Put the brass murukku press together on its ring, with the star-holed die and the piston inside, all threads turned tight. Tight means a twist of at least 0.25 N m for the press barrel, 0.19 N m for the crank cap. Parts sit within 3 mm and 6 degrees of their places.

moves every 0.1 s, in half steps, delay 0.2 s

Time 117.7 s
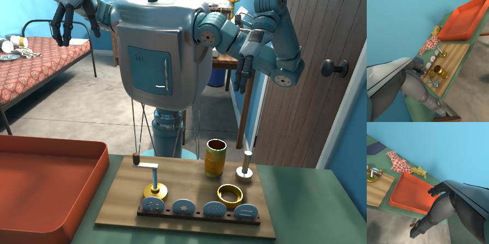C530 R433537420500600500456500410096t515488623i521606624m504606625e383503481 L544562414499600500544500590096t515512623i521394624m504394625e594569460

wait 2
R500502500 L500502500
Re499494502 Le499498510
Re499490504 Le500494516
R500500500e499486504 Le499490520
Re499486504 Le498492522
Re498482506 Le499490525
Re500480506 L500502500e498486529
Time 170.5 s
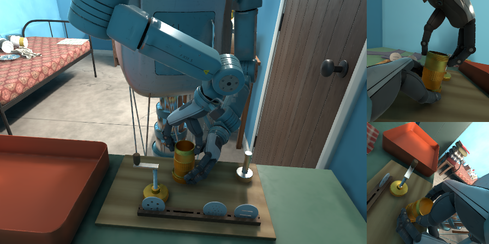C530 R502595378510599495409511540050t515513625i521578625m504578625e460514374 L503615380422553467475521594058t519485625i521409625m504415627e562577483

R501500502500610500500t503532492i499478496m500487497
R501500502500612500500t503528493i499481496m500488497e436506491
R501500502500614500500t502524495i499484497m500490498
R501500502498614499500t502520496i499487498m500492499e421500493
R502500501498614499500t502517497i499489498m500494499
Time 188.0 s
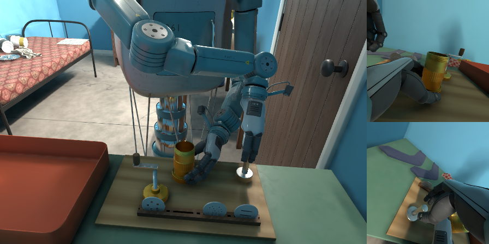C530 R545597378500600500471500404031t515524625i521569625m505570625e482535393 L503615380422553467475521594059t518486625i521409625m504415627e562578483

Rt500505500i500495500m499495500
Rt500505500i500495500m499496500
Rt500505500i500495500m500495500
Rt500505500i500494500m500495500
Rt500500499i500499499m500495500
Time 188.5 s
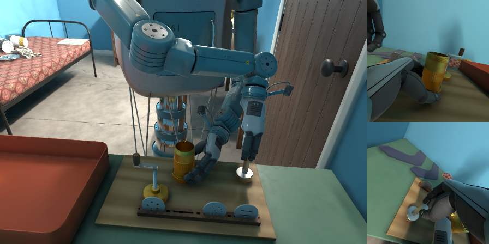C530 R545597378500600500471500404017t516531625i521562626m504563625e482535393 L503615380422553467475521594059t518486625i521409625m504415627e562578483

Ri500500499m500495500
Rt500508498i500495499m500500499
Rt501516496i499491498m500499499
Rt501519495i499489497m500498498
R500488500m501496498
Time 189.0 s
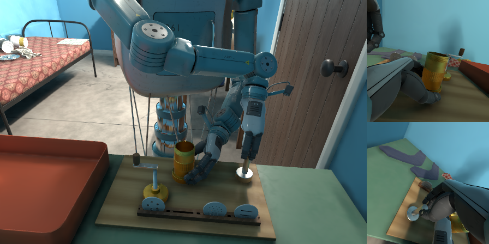C530 R545597378500600500471500404014t516530625i521560625m504558626e482535393 L503615380422553467475521594059t518486625i521409625m504415627e562578483

R500468500i499488496m501495498
R492442500500496500500
R475422499500490500500
R457412497500482500500t502518494i499487495m500494497e450458447
R447410498500476500500t503520493i499485494m500493497e442432439
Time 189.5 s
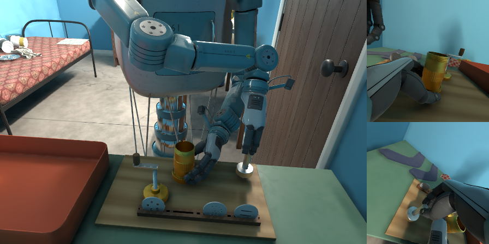C530 R545591378500600500472500404011t515533625i521559626m504560625e480533391 L503615380422553467475521594059t518486625i521409625m504415627e562578483

R438412498500472500500t503521493e436406437
R432416500501470502500e428394443
R421432499501464502500e411414453
R407456499501458502500e390448464
R401490498502456501500e372476473
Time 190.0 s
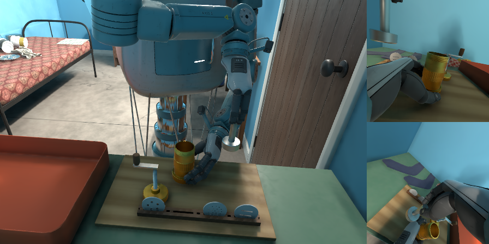C530 R531569378501600499493499400010t515534625i522559626m504559625e465515376 L503615380422553467475521594059t518486625i521409625m504415627e562577483

R405522499502458501500e371496486
R419538499502464501500e388508499
R442534501502474501500e414516505
R465520501502484501500e446518508
hold
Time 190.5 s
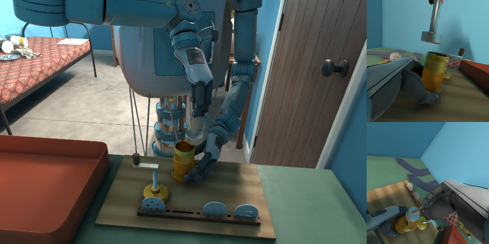C530 R508568378500600500529500404010t515534625i522559626m504559625e435509371 L503615380422553467475521594059t518486625i521409625m504415627e562578483

R496502499
R500500500
hold
hold
R501502502499500498500
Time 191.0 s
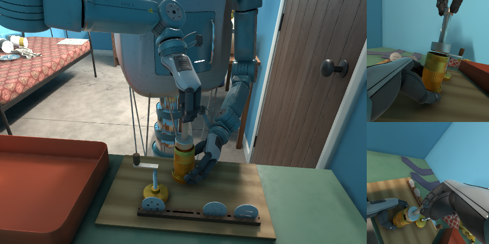C530 R503570378500600501535500406010t515534625i522559626m504559625e427511372 L503615380422553467475521594059t518486625i521409625m504415627e562577483

R501506504497500495500
R499510504
R499514502499500498500
R500520500
R500528500
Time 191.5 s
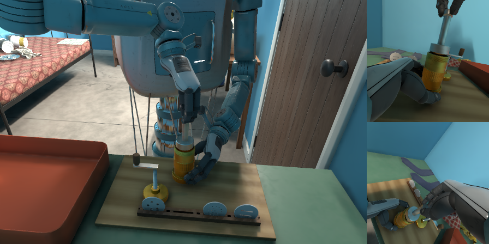C530 R503572379502600499535499406010t515534625i522559626m504559625e427512372 L503615380422553467475521594059t518486625i521409625m504415627e562577483

R500540500
R500550500
R500556500e505528505
R500556500t504520493i498484494e507528506
R500548500e505524505
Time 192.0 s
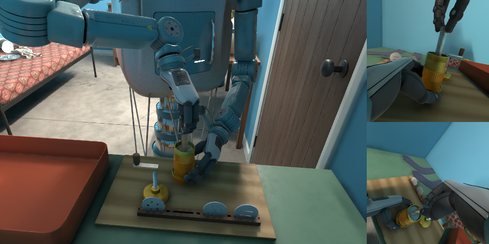C530 R503580379503600499535498406010t515534625i522559626m504559625e427518373 L503615380422553467475521594059t518486625i521409625m504415627e562577483

R500534500e503518505
R500518500
hold
hold
hold
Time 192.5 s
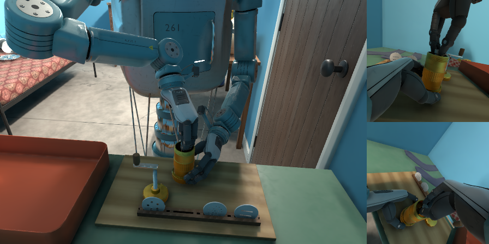C530 R503591379503600499535498407011t516533625i520559626m504559625e428523374 L503615380422553467475521594059t518486625i521409625m504415627e562577483

Rt501510497i500492497m500497499
Rt499500500i500499500m500499500
Rt500499500i500501500m500501500
Rt500499500i500502500m500502500
Rt500499500i500502500m500503500
Rt500497500i500505500m500505500
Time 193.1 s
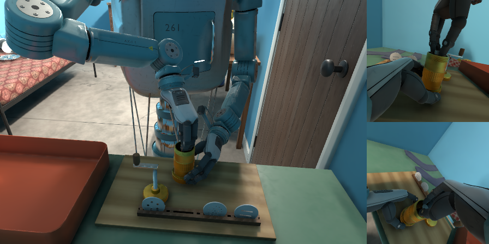C530 R503591379503600499535498407014t516531625i520560626m504560625e428523374 L503615380422553467475521594059t518486625i521409625m504415627e562577483

Rt500492500i500509500m500509500
Rt500493499i500507499m500507500
hold
Ri501503500
Rt500495500m501501500
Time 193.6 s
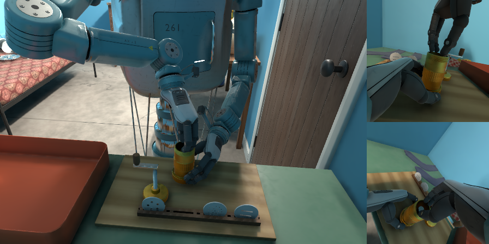C530 R503591379503600499535498406025t515527624i520567625m504568625e428523374 L503615380422553467475521594059t518486625i521409625m504415627e562577483

hold
Rt499495501m501502500
R500500500
R500496500
R499488502t500495501m499500500
R500478500t500497501
R501470498t500501500
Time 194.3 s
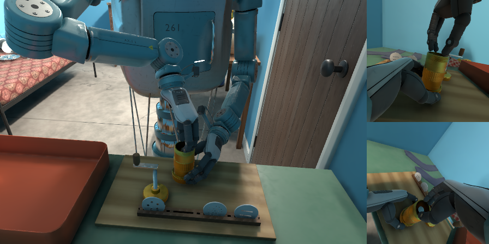C530 R503590379503600499535498407032t515523624i521570625m505570625e428523374 L503615380422553467475521594059t518486625i521409625m504415627e562577483

R500474500t500503500m500499500
R500486500
hold
hold
R500500500
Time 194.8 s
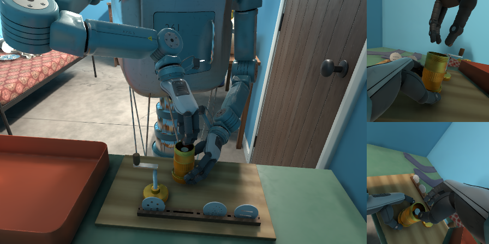C530 R503585379503600499535498407030t515524625i521570625m504569625e427521374 L503615380422553467475521594059t518486625i521409625m504415627e562577483

R499498498500498500500t500497500i500502500m500503500
R495486488502488494500t500492500i500508500m500508500
R488472476506476487500t500486500i500513500m500514500
R481462462510462480500t500483500i500517500m500517500e398450518
R478462452515452477500t500484500i500516500m500516500e388444530
R477468448517448476500e401448535
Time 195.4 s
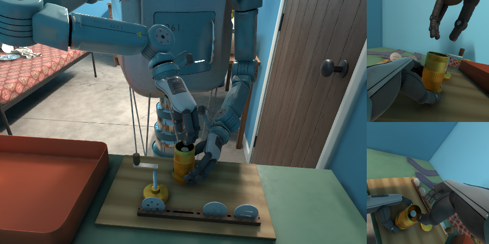C530 R502581376508600502546498411050t515515625i521579626m504580625e421518374 L503615380422553467475521594059t518486625i521409625m504415627e562577483

R478476451518450478500e437446526
R482484458518456480500e474442512
R489488464512468485500e500444500
R491494471509478490500e512464495
R494498476508482492500
